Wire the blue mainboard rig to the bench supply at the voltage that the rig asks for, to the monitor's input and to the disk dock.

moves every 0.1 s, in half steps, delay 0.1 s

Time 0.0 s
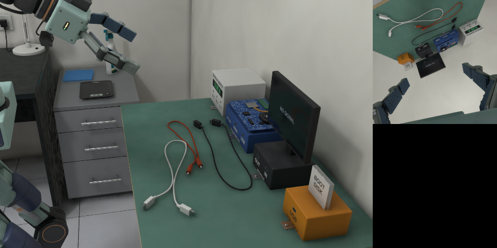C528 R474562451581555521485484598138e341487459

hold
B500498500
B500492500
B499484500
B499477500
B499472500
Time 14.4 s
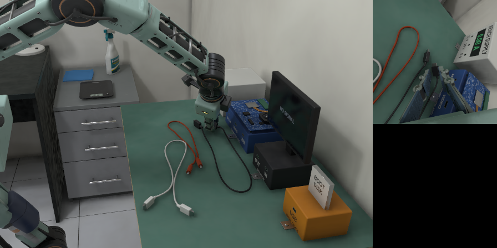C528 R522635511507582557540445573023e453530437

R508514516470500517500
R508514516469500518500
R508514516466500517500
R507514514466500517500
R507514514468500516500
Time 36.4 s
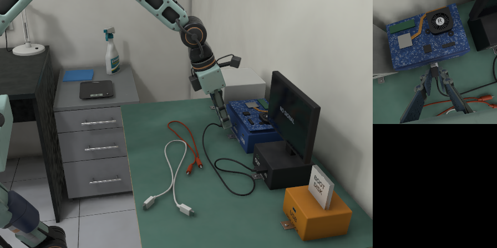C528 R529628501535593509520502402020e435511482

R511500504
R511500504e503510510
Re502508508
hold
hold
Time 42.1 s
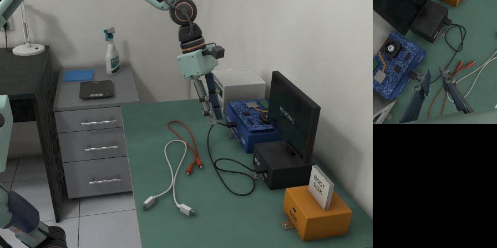C528 R520616484529593479442500419027e421511500

R483500475500536500500
R483502475497534499500
R485502474497534499500
R483502475500536500500
R483502475500536500500
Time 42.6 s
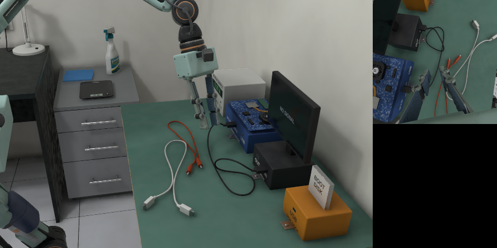C528 R515617477521593470418500443027e421515505

R485504474500536500500
R486506476500536500500
R485506474500536500500
R483506475498536501500e513524512
R483506475498536501500e514524511
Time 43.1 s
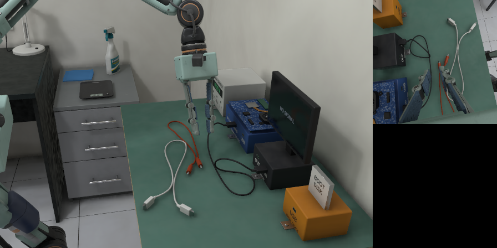C528 R511618470510593465403500475027e424520507

R484510477500536500500e514522506
R483510475500536500500
R483512475500534500500
R486516476500534500500
R487524479500528500500
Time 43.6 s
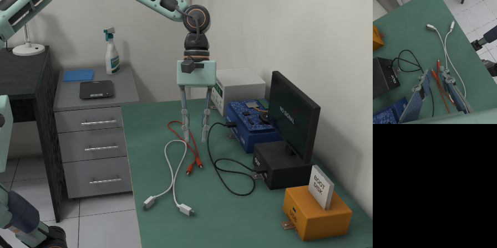C528 R506621463497593464400500508027e429526508

R490530485500520500500
R493528490500512500500
R498522496
R500514500500502500500
hold
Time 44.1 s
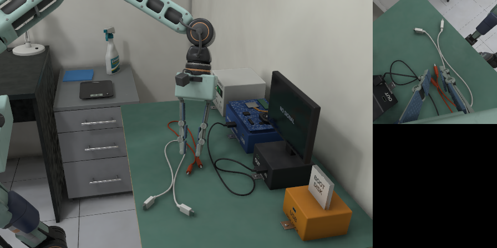C528 R504627460492593464402500522027e432530508

hold
hold
R497512499
R495524498
R493532499
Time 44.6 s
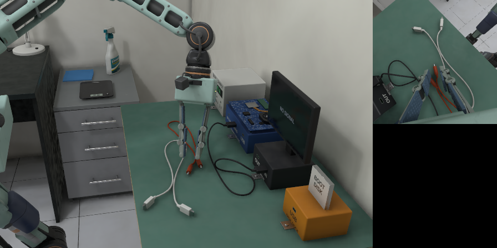C528 R504630460492593464403500523027e432530508

R493536499
R495530498
R499518498
R500508500
hold
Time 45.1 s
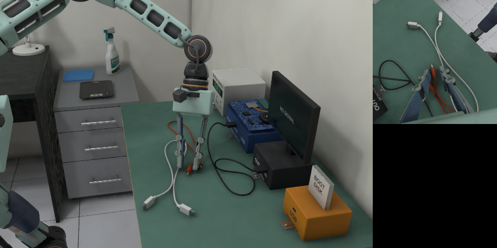C528 R503637460492593464403500523027e433533509

hold
hold
R502500504
R501500506
R501500506
hold
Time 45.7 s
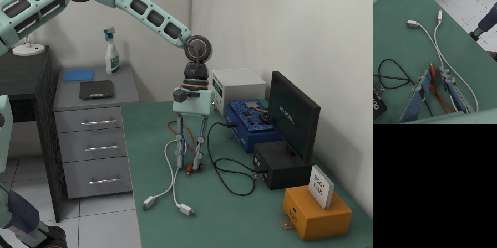C528 R503637461492593464403500523027e433533509

hold
hold
R500500500500500500473
hold
hold
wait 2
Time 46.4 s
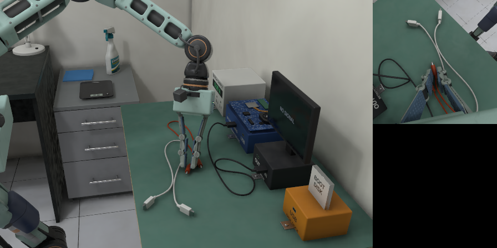C528 R503637461492593464403500523011e433533509

hold
hold
hold
hold
hold
R500496500
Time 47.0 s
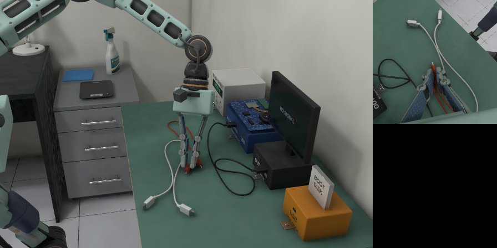C528 R503637461492593464403500523010e433533509

R500490500
R500478504500496500500
R502468513500490500500
R504464527498484501500
R506464539498476501500
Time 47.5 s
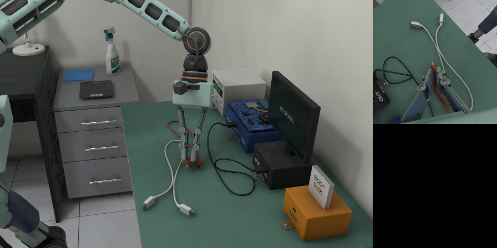C528 R503631464494593464401500516010e430529509

R507466550498468501500
R506470553500464500500
R508474556500464500500
R508476556500464500500
R508478556498464501500
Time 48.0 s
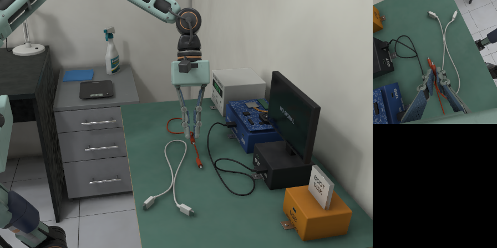C528 R505623477505593463401500486010e422524512

R506480557500464500500
R508482556500464500500e471486510
R507484555500464500500
R508486556500464500500
R508490556500464500500
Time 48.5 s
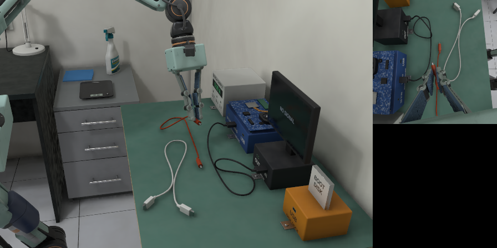C528 R507618493518592466412500453010e415519514

R508492556500464500500
R506494557500464500500
R506494557500464500500
R508496556500464500500
R508498556500464500500
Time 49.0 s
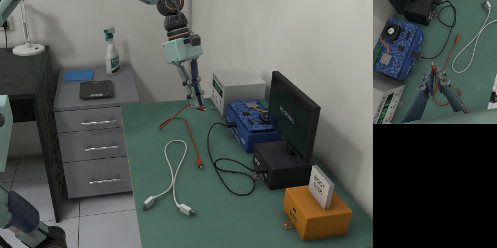C528 R509616510529592475435500424010e410516514

R507502555500462500500
R506504557502462499500
R508504556502464499500
R507506555500464500500
R505510555500464500500
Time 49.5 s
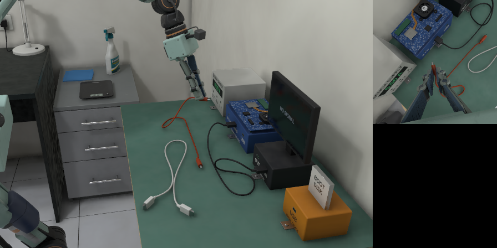C528 R511616524536592485463500407010e410514512

R506512557502464499500
R508514556502464499500
R507518555500464500500
R506524557500464500500
R505530555502464499500
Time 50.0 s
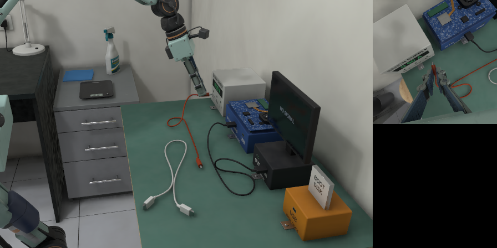C528 R513620540539592498496499400010e413515511

R507532550502468499500
R504528538502474499500
R502520526500482500500
R501510515500490500500
hold
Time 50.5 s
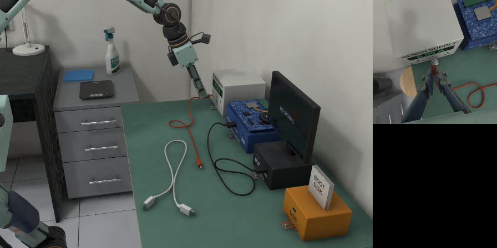C528 R514627550539592508520500402010e419519511

hold
hold
R500502500
hold
hold
hold
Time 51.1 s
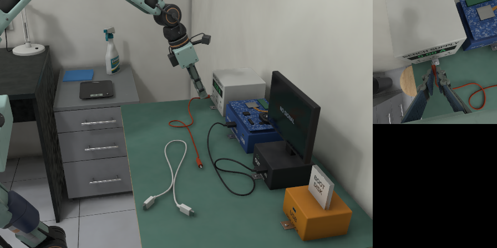C528 R514628551539592508521500402010e420519511

R507502496500502500500
R516504492
R519504493500502500500
R517502498
R513500500
R513500503
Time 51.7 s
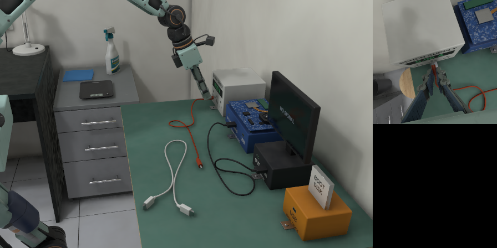C528 R518629550539592507519500402010e422522510

R513500503
R515502504
hold
R515502504
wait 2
R508502503
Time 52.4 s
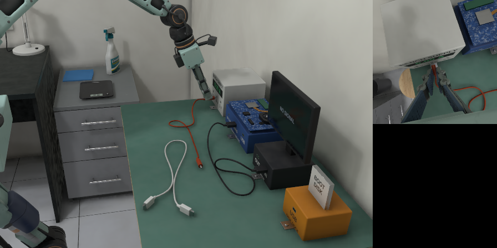C528 R518628550538592507519499402010e423523510

R501500502
R498498501500500500500
R497496499500500504500
R500496500500500504500
R507498501
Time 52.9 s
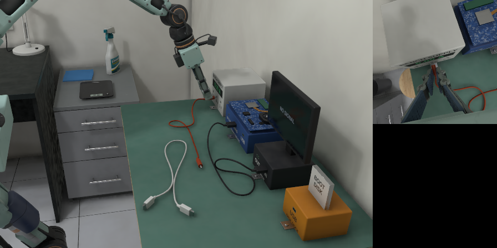C528 R518628550537593507519500402010e423522510

R510500502
R510502502
hold
hold
R510502502
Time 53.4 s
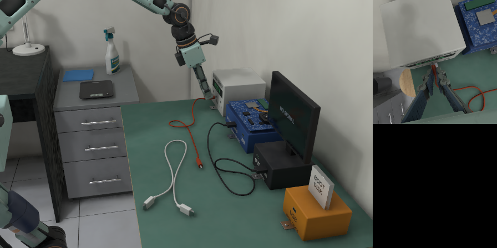C528 R518628550536593507519500402010e424523510

R513502503
hold
R514502502
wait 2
R513502503
R508502503
R501502502501500497500
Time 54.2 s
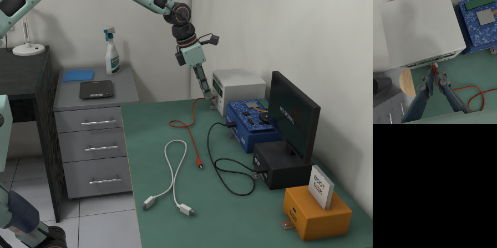C528 R519628550535593507519500402010e424523510

R490500503
R479498504
R470496506
R478496504
R487500504
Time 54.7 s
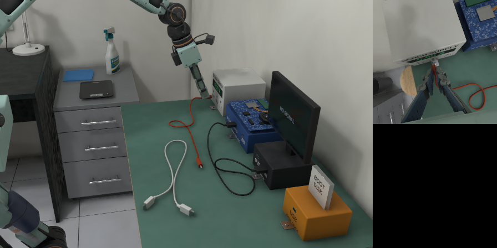C528 R515628551536593507519500402010e421520510

hold
hold
hold
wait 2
R503500496
R508502494
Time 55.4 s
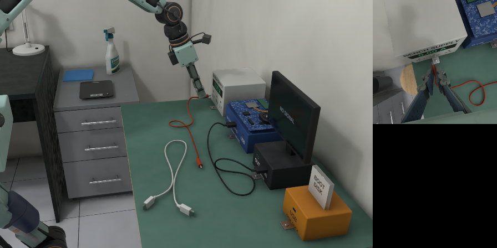C528 R513628551536593507519500402010e420520511

R513504491
R516504492
R515502495
R509502500
hold
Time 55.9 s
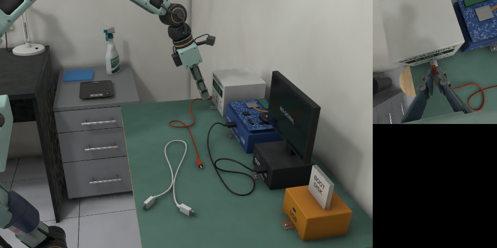C528 R517628549536593507519500402010e423521510

R502500499
hold
hold
hold
R503500501
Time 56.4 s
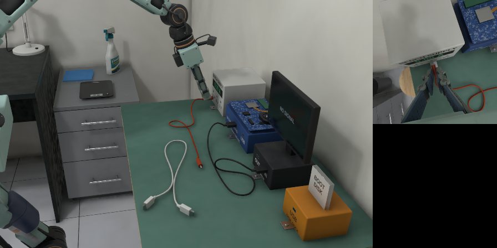C528 R517628549536593507519500402010e423522510

R508500503
R511502504
R510502502501500497500
R513502503501500497500
R515502504
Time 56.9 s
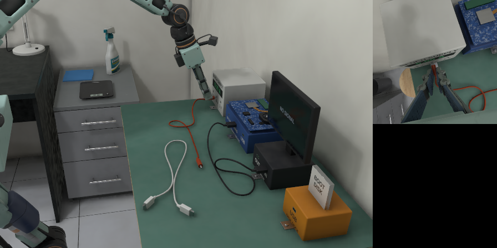C528 R518628550536593507519500402010e424523510

hold
R515502504
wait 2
R508502503
R500500500
R497498499
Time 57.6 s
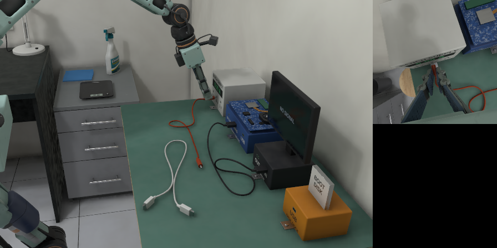C528 R518628550537593507519500402010e424522510

R496496500
R500496500
R507498501
R510500502
R510500502
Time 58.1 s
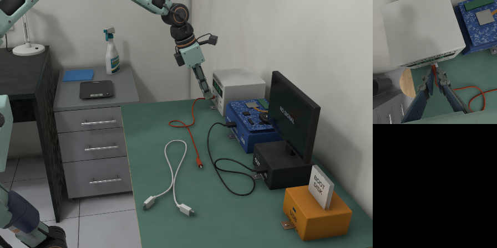C528 R518628550537593507519500402010e423522510

hold
hold
R510500502
hold
R513502503
hold
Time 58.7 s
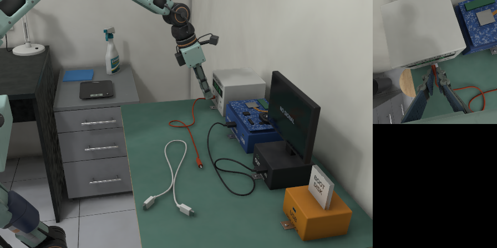C528 R519628550536593507519500402010e424523510

hold
R507500501
R501498502
R500498500
hold
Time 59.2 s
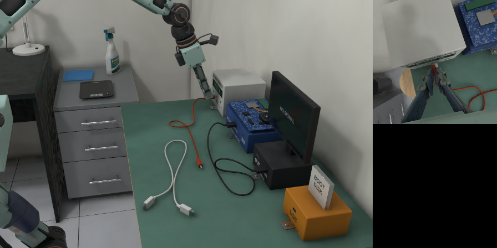C528 R519628550537593507519500402010e424522510

R504498500
R508498503
R513498503
R515498504
hold
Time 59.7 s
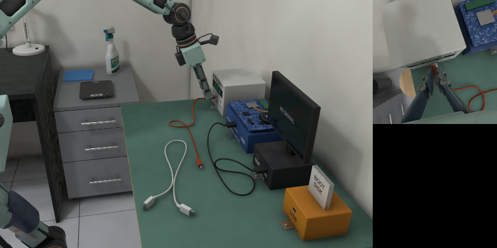C528 R519628550536593507519500402010e424523510

hold
hold
hold
R516502505
R521502505
R525504505
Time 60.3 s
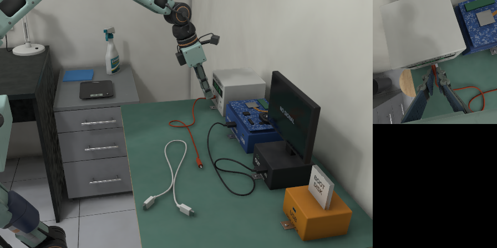C528 R519628550535593506519500402010e425524510

R528504506
R528504506
hold
hold
R525504505504498489500
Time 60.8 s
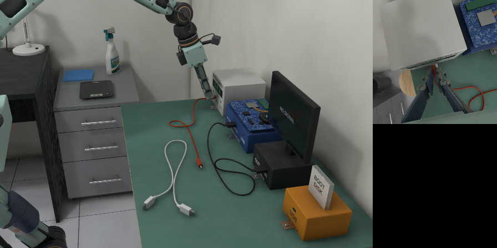C528 R519628550534594506519499402010e426525510

R522506505503496487500
R522506504504496489500
hold
R523504506501504497500
R521504507500506500500
